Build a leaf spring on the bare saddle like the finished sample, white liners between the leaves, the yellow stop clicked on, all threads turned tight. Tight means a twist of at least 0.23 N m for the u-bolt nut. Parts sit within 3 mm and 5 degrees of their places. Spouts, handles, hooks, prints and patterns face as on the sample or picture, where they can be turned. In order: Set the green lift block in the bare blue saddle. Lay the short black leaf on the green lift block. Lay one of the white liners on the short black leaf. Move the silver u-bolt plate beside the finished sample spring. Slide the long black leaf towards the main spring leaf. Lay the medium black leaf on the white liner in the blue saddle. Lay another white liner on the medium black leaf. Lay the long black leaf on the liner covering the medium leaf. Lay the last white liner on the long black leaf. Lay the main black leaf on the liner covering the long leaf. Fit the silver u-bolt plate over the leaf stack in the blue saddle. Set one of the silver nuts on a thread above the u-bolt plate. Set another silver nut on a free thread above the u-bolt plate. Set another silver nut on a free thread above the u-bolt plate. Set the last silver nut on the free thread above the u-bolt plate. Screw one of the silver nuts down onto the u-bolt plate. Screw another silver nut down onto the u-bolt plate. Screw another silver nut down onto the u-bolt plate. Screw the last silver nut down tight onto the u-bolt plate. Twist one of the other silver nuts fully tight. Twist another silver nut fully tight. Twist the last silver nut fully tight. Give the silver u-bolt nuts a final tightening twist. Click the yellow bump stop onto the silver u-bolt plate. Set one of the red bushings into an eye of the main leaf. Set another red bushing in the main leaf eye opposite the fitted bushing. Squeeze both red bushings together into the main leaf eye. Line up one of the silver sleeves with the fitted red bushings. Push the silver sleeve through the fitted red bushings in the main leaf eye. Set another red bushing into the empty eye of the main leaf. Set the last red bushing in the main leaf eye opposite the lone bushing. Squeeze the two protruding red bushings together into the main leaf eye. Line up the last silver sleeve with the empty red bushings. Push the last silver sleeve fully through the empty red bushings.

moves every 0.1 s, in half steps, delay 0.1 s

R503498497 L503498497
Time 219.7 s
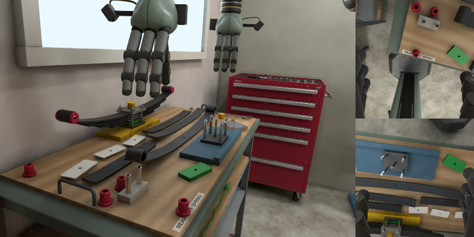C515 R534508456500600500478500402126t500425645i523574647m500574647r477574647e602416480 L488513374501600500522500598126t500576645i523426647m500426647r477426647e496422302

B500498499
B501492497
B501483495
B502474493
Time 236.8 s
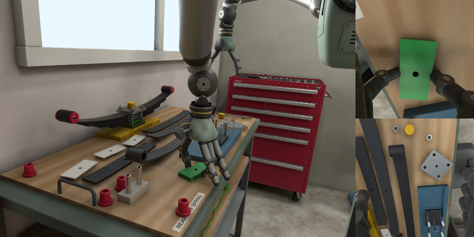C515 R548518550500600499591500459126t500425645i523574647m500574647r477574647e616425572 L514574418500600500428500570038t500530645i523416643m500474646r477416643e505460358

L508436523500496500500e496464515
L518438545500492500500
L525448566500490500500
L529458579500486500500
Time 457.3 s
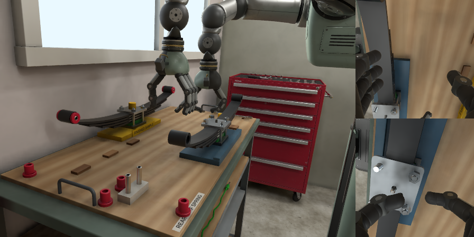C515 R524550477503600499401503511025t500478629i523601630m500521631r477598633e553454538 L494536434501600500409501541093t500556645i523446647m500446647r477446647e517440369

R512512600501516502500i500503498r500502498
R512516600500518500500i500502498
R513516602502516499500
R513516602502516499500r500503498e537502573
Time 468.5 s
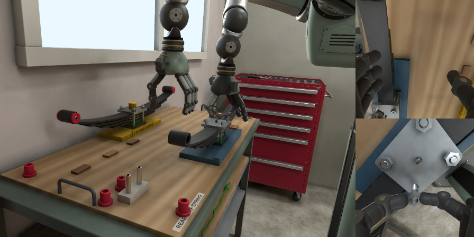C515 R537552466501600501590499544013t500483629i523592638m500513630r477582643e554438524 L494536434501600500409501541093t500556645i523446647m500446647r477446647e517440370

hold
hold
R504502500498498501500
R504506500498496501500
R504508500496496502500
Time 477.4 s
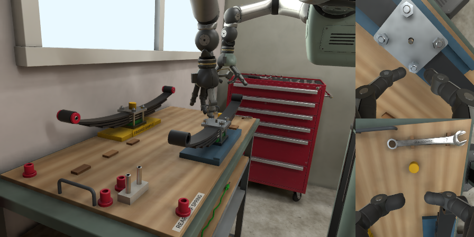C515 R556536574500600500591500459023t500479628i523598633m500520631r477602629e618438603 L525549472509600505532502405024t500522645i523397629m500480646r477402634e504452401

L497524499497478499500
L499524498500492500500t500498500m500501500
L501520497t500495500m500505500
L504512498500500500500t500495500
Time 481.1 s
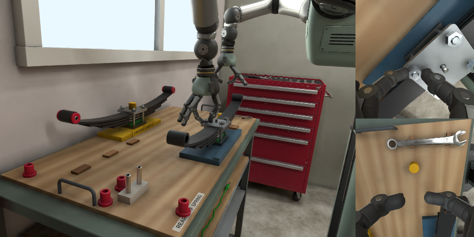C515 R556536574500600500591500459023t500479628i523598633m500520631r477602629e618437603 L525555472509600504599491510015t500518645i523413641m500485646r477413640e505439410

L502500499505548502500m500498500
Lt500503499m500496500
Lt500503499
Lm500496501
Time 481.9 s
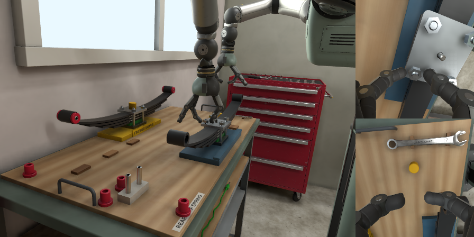C515 R556536574500600500591500459023t500479628i523598633m500520631r477602629e618437603 L525555472508600504598493481024t500521644i523413641m500480646r477413640e505438410

L501498497495428498500i500489492r500489493
L502498499492406497500i500488491m500501500r500489492e497514499
L502500499491398495500t500500501r500493494
L501500497491396495500r500496497
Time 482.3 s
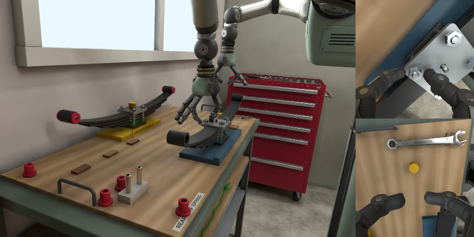C515 R556536574500600500591500459023t500479628i523598633m500520631r477602629e618437603 L524555472508600504589491544024t500522644i523402633m500480646r477403634e505441409

L503500497492394497500i500498498r500498498e498518495
L504500498492394497500
L502498499492394497500i500498499r500497498
L499498498492394497500
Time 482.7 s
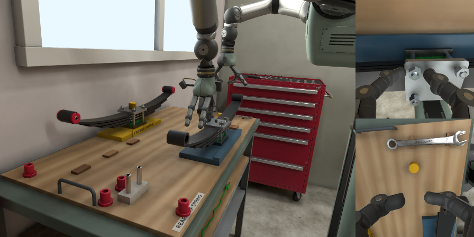C515 R556536574500600500591500459023t500479628i523598633m500520631r477602629e618437603 L525555472508600504529494595024t500522645i523399630m500480646r477400632e504445407

L501500497491392495500e498516496
L501500497491394495500
L502500499492394497500r500498498
L501500497492394497500t500500499e499516494
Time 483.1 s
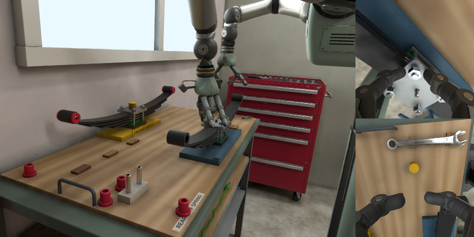C515 R556536574500600500591500459023t500479628i523598633m500520631r477602629e618437603 L525555472509600504451501587024t500521645i523398630m500480646r477400631e504449405

L502500499491394495500
L504500498491394495500r500499499
L502500499492392497500e499514498
L501500497492394497500r500497497
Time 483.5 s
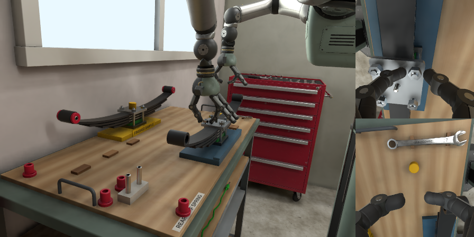C515 R556536574500600500591500459023t500479628i523598633m500520631r477602629e618438603 L525555472509600504406507534023t500521644i523398630m500481646r477400632e504452404

L502498499491394495500t500500501i500500499
L501500497491392495500i500499499
Re497500499 L501498497492394497500r500497498e500512496
L503500497492396497500
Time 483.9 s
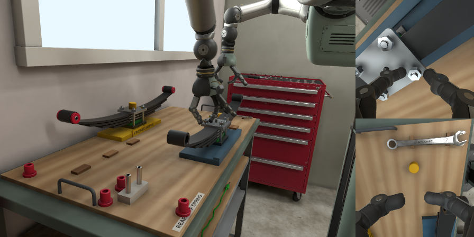C515 R556536574500600500591500459023t500479628i523598633m500520631r477602629e618437603 L525555472509600504416510446024t500522645i523400632m500481646r477400632e504456402

L502500499491394495500i500497497r500497497
L502498499491394495500r500499499e499514498
L502498499491392495500t500498500i500498498m500501501r500499499
L501500497492394497500t500494500m500504501e498506501
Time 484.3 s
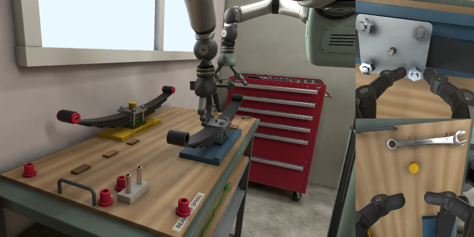C515 R556536574500600500591500459023t500479628i523598633m500520631r477602629e618437603 L525555472509599504483506402023t500521645i523400631m500481646r477398629e504459401

Re495496498 L501500497492396497500m500504500e499486507
L501500497492402497500t500494500m500505500
L502500499494418496500t500497499m500503499
L505500502497452497500t500493497i500500499m500507498r500504504
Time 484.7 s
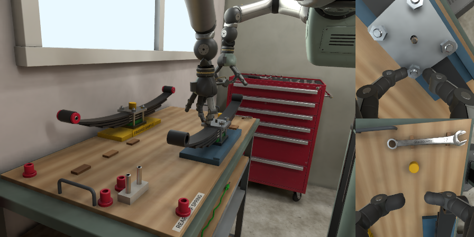C515 R556536574500600500591500459023t500479628i523598633m500520631r477602629e618437602 L523555471508600504552499414019t500521647i523400631m500484647r477397629e504458401

L511500506499482498500i500503502r500506505
L512500508i500503503r500506505
Li500502502r500506505
L512500508504506498500r500506505
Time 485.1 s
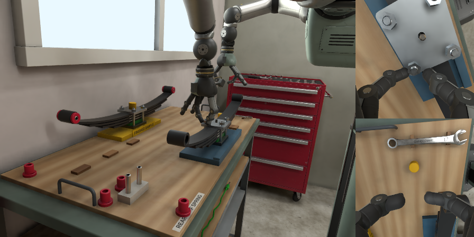C515 R556536574500600500591500459023t500479628i523598633m500520631r477602629e618437602 L523555470507600503558499419018t500521646i523405636m500485646r477403634e504458401

L512500508505536498500e500492504
L512500508506568499500i500501501r500501501
L509500505508592503500
L507500501508604503500
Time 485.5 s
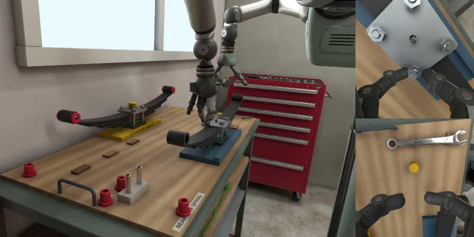C515 R556536574500600500591500459023t500479628i523598633m500520631r477602629e618437603 L524555472508600504517503402015t500518645i523406637m500485646r477407637e504457402

L506500499508608503500e498482510
Re496504500 L504500498510610502500t500497499
L503500497510610502500
L503498497509610505500e500488504
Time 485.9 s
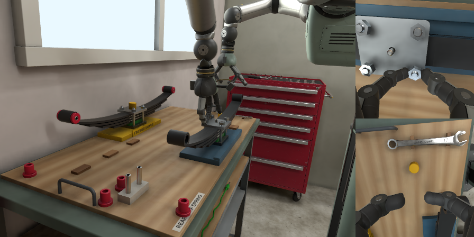C515 R557536574500600500591500459023t500479628i523598633m500520631r477602629e618437603 L525555472509599505440509421014t500517645i523406637m500485646r477406637e504454403

L503498497509608505500
L501500497509606505500m500507497e501482513
L501500497509608505500
L501500497508606503500
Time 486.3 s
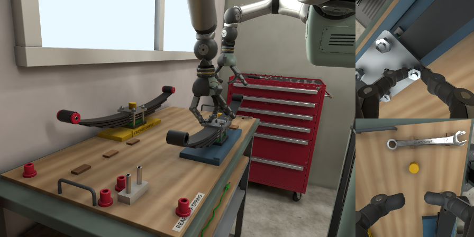C515 R556536574500600500591500459023t500479628i523598633m500520631r477602629e618437603 L525555472509600504401509490014t500517644i523406637m500485646r477406637e504450405

L501500497508608503500e500484511
L501500497509608505500
L501498497509606505500
L499498498509606505500e501482508
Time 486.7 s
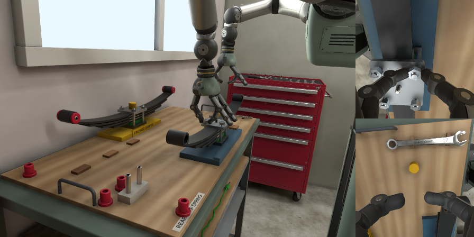C515 R556536574500600500591500459023t500479628i523598633m500520631r477602629e618437603 L525555472509600503425504566014t500517645i523406637m500486646r477406637e504447407

L499500498511608504500
L499498498511608504500
L504500498508608503500t500495499m500505499e502480514
L511500500508608503500t500493498
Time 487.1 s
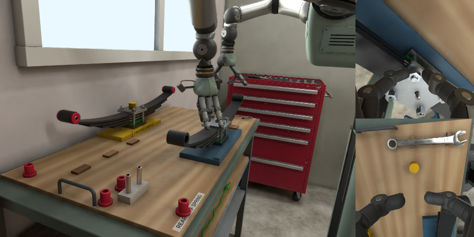C515 R556536574500600500591500459023t500479628i523598633m500520631r477602629e618437603 L524555472508600504497496600014t500518645i523406637m500486645r477406637e505442408

L506500499508606503500t500495499
L504500498508606503500
L504500498509608505500e499504498
L503500497511608504500t500497499m500504499
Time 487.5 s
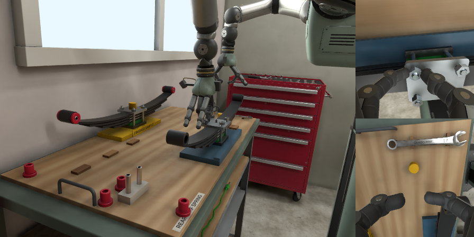C515 R557536575500600500591500459023t500479628i523598633m500520631r477602629e618437603 L524555472508600504563492577014t500517645i523406637m500486646r477406637e505440410

L503500497510608502500t500499500m500501500
L503500497508606503500t500501500m500499500
L501500497508596503500
L501500497506582504500t500501500m500499500e502482510
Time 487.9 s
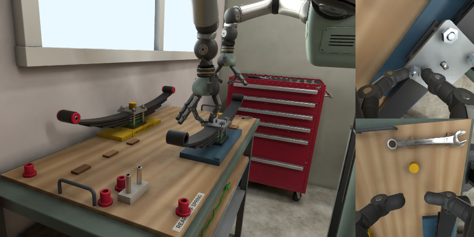C515 R556536574500600500591500459023t500479628i523598633m500520631r477602629e618437603 L525555472509600504600491500016t500519646i523406637m500485646r477406637e505438410

L499500498505550502500m500499500
Lt500503499m500497500
L502500499500502500500m500497500
L502500499m500496500
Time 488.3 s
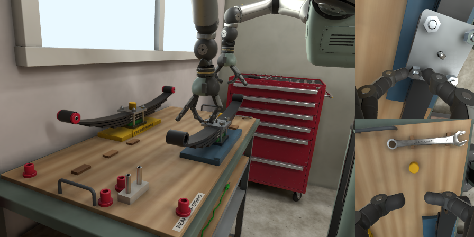C515 R556536574500600500591500459023t500479628i523598633m500520631r477602629e618437603 L525555472509600504597492477020t500521645i523406637m500483645r477406637e506436412

Lm500496501
hold
L501498497500494500500i500496497m500499501r500496497
L501498497497466499500i500494495r500495496
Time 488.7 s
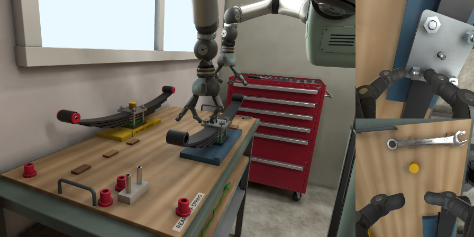C515 R556536574500600500591500459023t500479628i523598633m500520631r477602629e618437603 L525555472509600504598492479024t500522645i523406636m500480646r477406636e506436412

L501500497495434498500r500495496
L501500497495414498500i500496496r500495496
L501500497492402497500r500496496e496514491
L502498499491398495500i500496497r500496497
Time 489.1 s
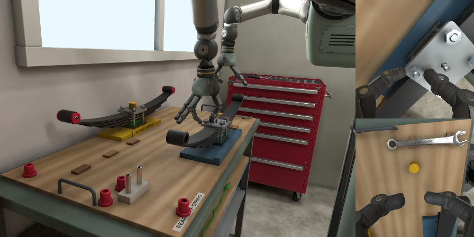C515 R556536574500600500591500459023t500479628i523598633m500520631r477602629e618437603 L524555472508600504592491539024t500522645i523403634m500480646r477400632e505440410

L502498499491398495500i500494495r500497497
L504500498492398497500
L503500497492396497500e498516495
L503498497492396497500
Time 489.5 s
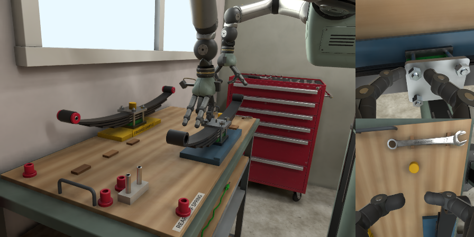C515 R556536574500600500591500459023t500479628i523598633m500520631r477602629e618437603 L525555472509600504537493593024t500522645i523398630m500480646r477398629e504444408

L501498497492398497500
L502500499492398497500
L502500499492400497500e498514495
L502500499491398495500
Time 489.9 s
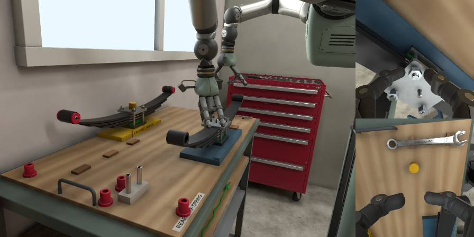C515 R556536574500600500591500459023t500479628i523598633m500520631r477602629e618437603 L524555471508600504461500592027t500522645i523398629m500477647r477397629e504447406

L503498503493398494500
L507498506494398496500t500497499i500502501m500510497r500503503e498514495
L512496512494396496500t500496499i500504504r500506505e497514499
L515496519496394495500i500506505r500506505e499516503
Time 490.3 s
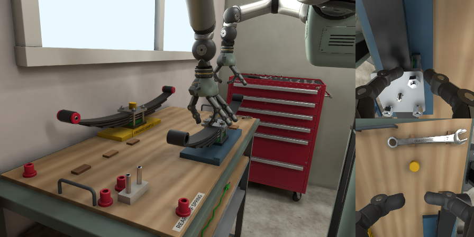C515 R556536573500600501591500459023t500479628i523598633m500520631r477602629e618437603 L523555468508600501408507539024t500520644i523400631m500478647r477400631e504450403

L513494529498396496500i500506505r500506505e499516498
L508494538499396498500t500503501i500496497m500499501r500495496e498518501
L505502511491394495500t500503501e500518500
L498498501492394497500t500503501m500496502
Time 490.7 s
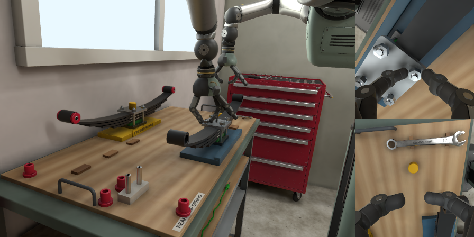C515 R557536575500600500591500459023t500479628i523598633m500520631r477602629e619438603 L525555473509600504405510472019t500519644i523401633m500483646r477401632e504453404

L499500492492398497500m500498501
L503500492494398496500t500502501m500499500
Re496502500 L502500495494396496500e500512496
L502500499491398495500
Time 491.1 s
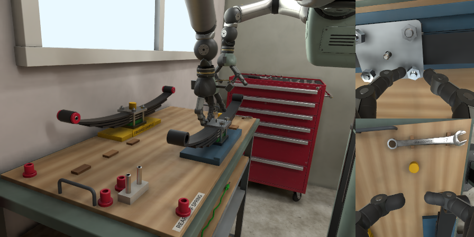C515 R556536574500600500591500459023t500479628i523598633m500520631r477602629e618438603 L525555471509600505462508408024t500522645i523398629m500480647r477397629e504457402

L501500502491398495500t500498500m500502500
L503500501492396497500t500494500m500505500
Re495500498 L501500497492400497500e500490504
L500500496492408497500t500497500m500504501
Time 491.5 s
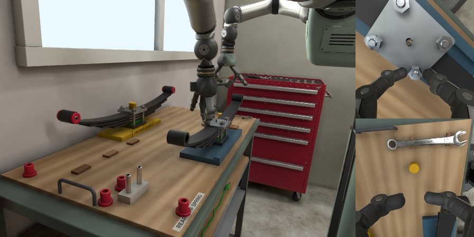C515 R556536574500600500591500459023t500479628i523598633m500520631r477602629e618438603 L524555472508600504538501408020t500521646i523398629m500483646r477397629e504458401

L504500500494422496500t500496499m500501500e498496505
L509500505498454496500t500493497i500503503m500504498r500503502
Li500506505r500505504
Lt500492498i500506505m500504499r500506505
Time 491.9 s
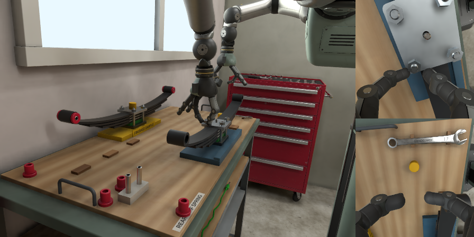C515 R556536574500600500591500459023t500479628i523598633m500520631r477602629e618438603 L523555470508600504569497428017t500520646i523400631m500486645r477400632e504457401

Li500505504r500506505
L512498512502504499500t500493498i500506504r500506505
L513498514504532500500i500505504r500506504
L512498512509566500500i500505504r500503502
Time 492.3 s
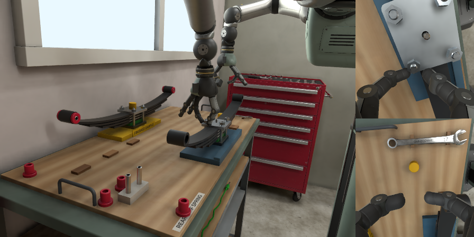C515 R556536574500600500591500459023t500479628i523598633m500520631r477602629e618438603 L523555470507600503561498421017t500520646i523407637m500486645r477407637e504457402

L509498511509588500500
L509500505510598502500i500500499r500503502e501486506
Re495498498 L507500501510604502500
L505498498508606503500t500496499
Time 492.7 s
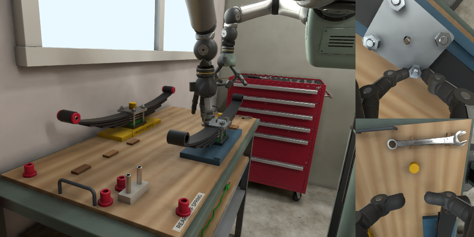C515 R557536575500600500591500459023t500479628i523598633m500520631r477602629e619438603 L524555472508600504496505400014t500517645i523410639m500485646r477410639e504454403

L505500498508606503500t500497499i500496497
L505500498508604503500m500506498
L505498496508606503500
L505498496508606503500
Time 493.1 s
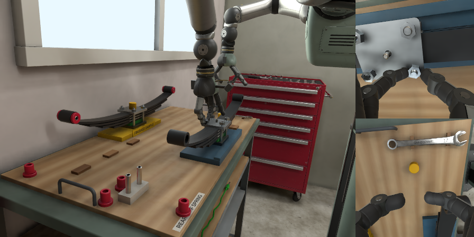C515 R556536575500600500591500459023t500479628i523598633m500520631r477602629e618437603 L524555472509600504427509432015t500517645i523410639m500484646r477411640e504452404

L504500494509606505500e501484506
L502500495509606505500
L502500495508606503500e501482513
R501498497 L500500496508604503500m500508497
